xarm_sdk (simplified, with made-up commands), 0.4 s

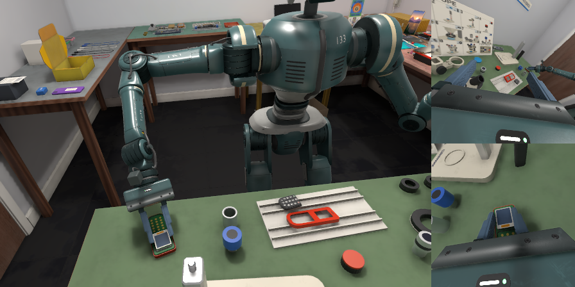R 466 -478 35, 74 22 -64, 29 -96 0, 35. L 365 249 292, 67 -72 -19, -67 -69 25, 110. Base. Camera 871 -359 567, -82 5 -58, 10 99 -5
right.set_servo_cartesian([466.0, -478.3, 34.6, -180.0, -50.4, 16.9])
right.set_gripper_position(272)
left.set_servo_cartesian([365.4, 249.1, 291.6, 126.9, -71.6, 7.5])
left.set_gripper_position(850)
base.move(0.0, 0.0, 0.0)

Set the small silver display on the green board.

right.set_servo_cartesian([466.2, -478.0, 30.7, -180.0, -50.4, 16.9])
right.set_gripper_position(227)
left.set_servo_cartesian([365.3, 249.1, 291.7, 126.9, -71.6, 7.5])
